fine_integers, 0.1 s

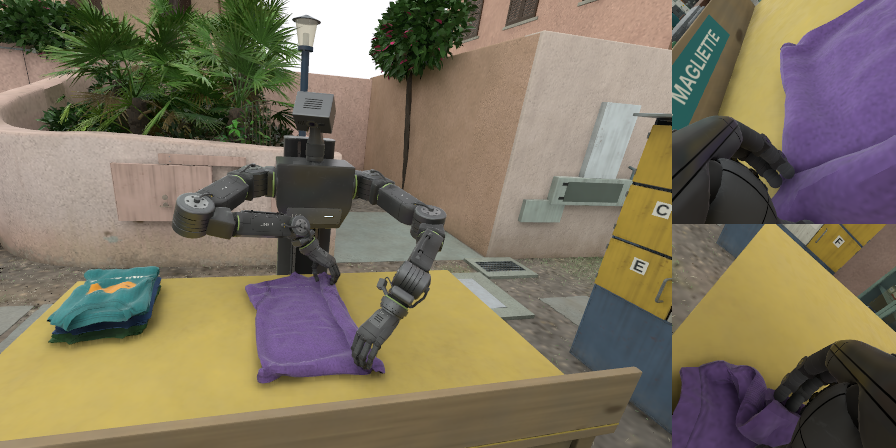R 291 31 812, 0 1 -100, 26 97 1, 36, tips 13 15 104, 18 64 105, 4 63 105, -10 64 102, -23 65 92. L 646 66 808, 1 -2 -100, -43 90 -2, 35, tips 13 -15 104, 17 -63 106, 4 -64 105, -11 -63 102, -23 -65 92. Base. Camera 1220 -166 1329, -92 22 -32, 21 98 7
29117,3113,81152,4083,31137,170,3572,1266,1521,10415,1768,6358,10504,352,6349,10533,-1049,6388,10206,-2333,6502,9179,64643,6597,80773,-6835,30596,-289,3526,1287,-1543,10434,1730,-6287,10553,354,-6371,10491,-1076,-6350,10181,-2299,-6530,9155,0,0,0

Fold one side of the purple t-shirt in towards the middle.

29215,2822,81180,4086,31140,164,3561,1260,1507,10407,1772,6409,10514,340,6414,10530,-1050,6310,10232,-2336,6506,9176,64715,6320,80749,-6835,30590,-296,3534,1278,-1528,10435,1732,-6311,10565,356,-6414,10476,-1071,-6319,10202,-2294,-6517,9201,-12,-12,3
